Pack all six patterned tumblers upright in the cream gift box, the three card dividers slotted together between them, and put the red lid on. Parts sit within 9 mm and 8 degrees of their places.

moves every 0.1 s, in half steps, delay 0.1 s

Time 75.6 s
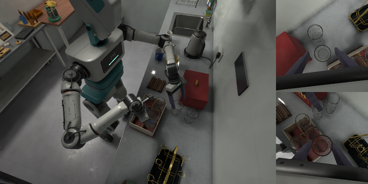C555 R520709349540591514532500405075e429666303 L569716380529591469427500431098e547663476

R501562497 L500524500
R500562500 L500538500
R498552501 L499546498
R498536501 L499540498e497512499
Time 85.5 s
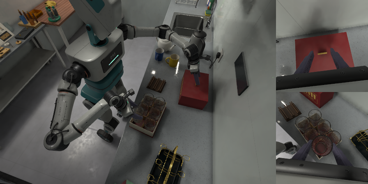C555 R502708358549586516532500405077e411665302 L608708424541591488472500404065e547659498

hold
hold
R502496499
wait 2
R500498500
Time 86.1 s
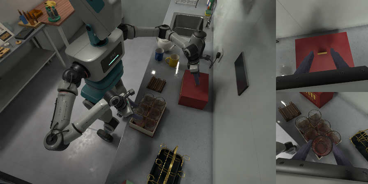C555 R502707358549586516532500405077e411665302 L608708424540591488472500404065e547659498

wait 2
R500508500
R500522500502500499500
R500544500 L500506500
R497560499 L498514501
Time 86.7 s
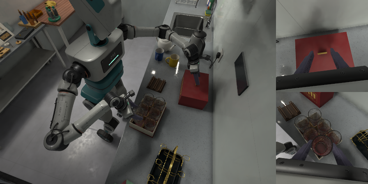C555 R502713358549586517532500405077e410667302 L608709424541591488472500404065e547659498

R497562499 L498528501
R498554501 L498538501
R498540501 L500536500
R498526501 L501526502
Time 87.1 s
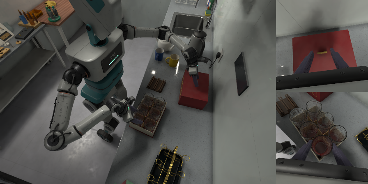C555 R502725358549586517532500405077e408671303 L608716424540591488472500404065e546662498

R498512501 L500512500
hold
hold
R500500500500500500510 L500500500500500500466
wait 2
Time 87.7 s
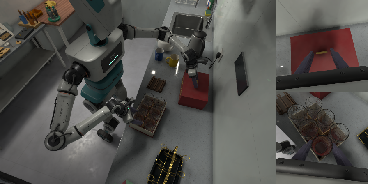C555 R502727358549586517532500405077e408672303 L608717424541591488472500404065e546663498

hold
hold
hold
hold
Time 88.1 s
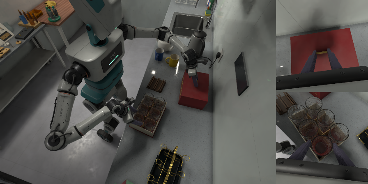C555 R502726358549586517532500405087e408672303 L608718424541591488472500404041e546663498

R500492500 L500492500
R500480500 L500478500
R499458498 L500452500
R499436498 L499426498
R501422488500502500500 L493408494
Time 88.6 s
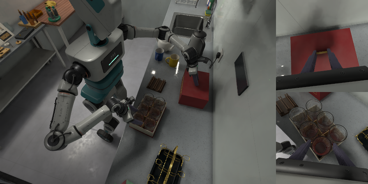C555 R502720358549586517532500405087e408669303 L608711424540591488472500404041e547659498

R504420471501504502500 L481402489
R507436448499508503500e492464493 L461410478500502500500
R509460425499512503500 L440426466500504500500
R510486409500514504500 L423450454500506500500
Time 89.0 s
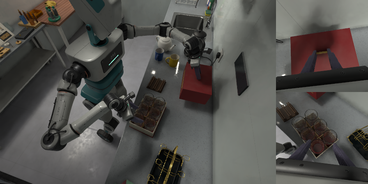C555 R503705350549586514528500404087e407662301 L602691421540591488471500404041e548651495

R511506402500514504500 L414472448500506500500
R512516399498516505500 L409488448500506500500
R512520397497516504500 L409492448500504500500e503492463
R512520399497516504500 L408492446500504500500e502488457
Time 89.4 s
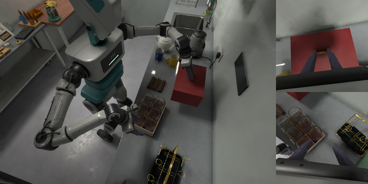C555 R505706328547588509517501401087e403660301 L583686410540590486468500405041e548650488

R512520399497516504500 L406492445500506500500e500478453
R511518406497514504500 L407492447501506502500e498466454
R509516421499512503500 L408490446499506503500e495456452
R506512442499510503500 L408490446498506501500e492458444
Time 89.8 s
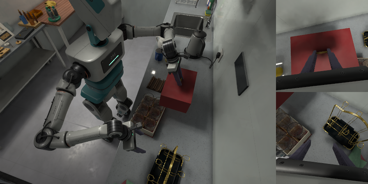C555 R508710307545589503506500400087e403661301 L563684398540591485464500407041e548643477

R504508465 L407494448500506500500e487454444
R502502481498504501500 L407492448500506500500e483460435
L407490447500506500500e479466432
L408492446500506500500e472460431
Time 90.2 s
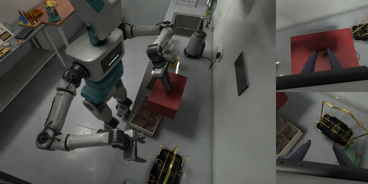C555 R508711300543590501502500400087e405661301 L542682386539591483461500408041e544634463

L409496448500506500500e468466431
L415502451498506501500e467480434
L428510459498506501500
L454518473
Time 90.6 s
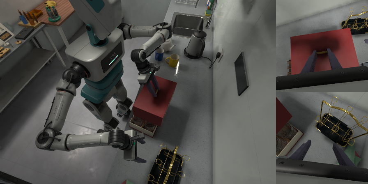C555 R508711300544590501502500400087e405662301 L523682375539590482457500410041e537629449

L479520488
L492514497
hold
hold
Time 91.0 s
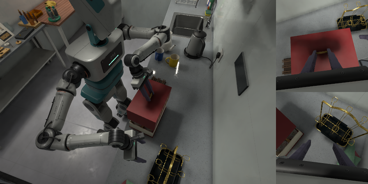C555 R508711300544590501502500400087e405662301 L519686373538591481456500410041e536630446

hold
L502498499
L502500499
L502508499
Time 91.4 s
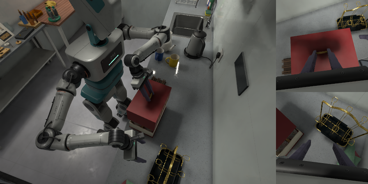C555 R508711300544590501502500400087e405662301 L519686372538591481456500410041e536630446

L502522499
L502540499
L500554500
L500552500
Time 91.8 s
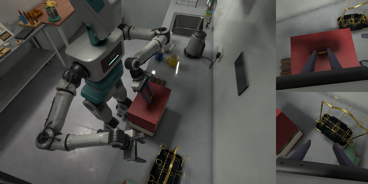C555 R508711300544590501502500400087e405662301 L519694372538590481456500410041e537635446

L500540500
L500528500
L500520500
L498516501
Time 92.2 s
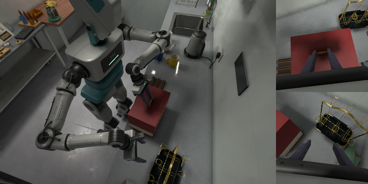C555 R508711300544590501502500400087e405662301 L519701372538591481456500410041e538638446

hold
hold
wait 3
L502498499
hold
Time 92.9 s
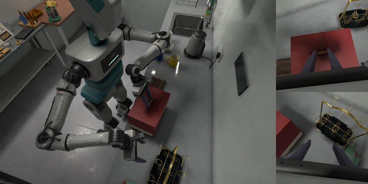C555 R508711300544590501502500400087e405662301 L519702372538591481456500410041e538639446

hold
L500508500
L500522500
L500540500
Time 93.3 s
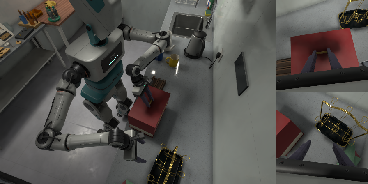C555 R508711300544590501502500400087e405662301 L520704372538591481456500410041e538640445

L500552500
L500550500
L500540500
L500528500
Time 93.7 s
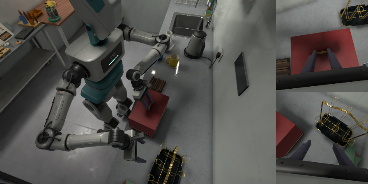C555 R508711300544590501502500400087e405662301 L520714372538591481456500410041e538645445

L500520500
L500510500
hold
hold
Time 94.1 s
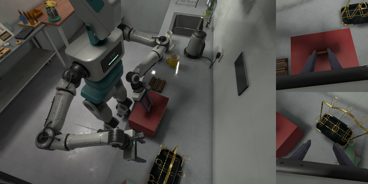C555 R508711300544590501502500400087e405661301 L519716372539590481456500410041e538646444

L500504500
L502500499502500504515
hold
L500500500501500502500
hold
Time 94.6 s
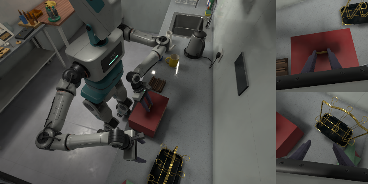C555 R508711300544590501502500400087e405662301 L519716372538590481456500410041e538646445

hold
hold
L501498502
L501490502
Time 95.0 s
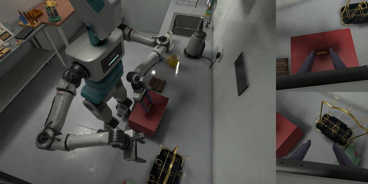C555 R508711300544590501502500400087e405662301 L519716372538591481456500410056e538646445

L500476500
L503454505
L505438515
L513436536
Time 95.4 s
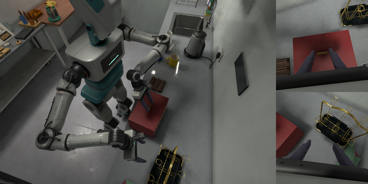C555 R508711300544590501502500400087e405662301 L520709373538591481456500410056e539642447

L521444559
L529460577
L533474589
L531482585
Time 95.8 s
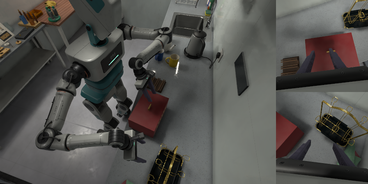C555 R508711300544590501502500400087e405662301 L525698387538591481456499410056e545637463

L527486571
L518490549
L512494530e502488532
L505498515e500492513
